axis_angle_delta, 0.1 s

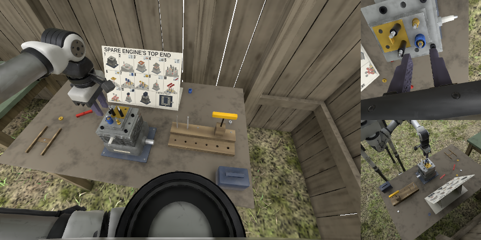R 592 270 278, 0 3 -100, -98 18 1, 27. Base. Head 0 54. Camera 243 0 693, 59 0 -81, 0 -100 0

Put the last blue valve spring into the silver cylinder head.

position: 0.7 -0.8 1.6; rotation: 0.00 0.00 -1.00 8.5; gripper: 3.4
base: 0.0 0.0 0.0
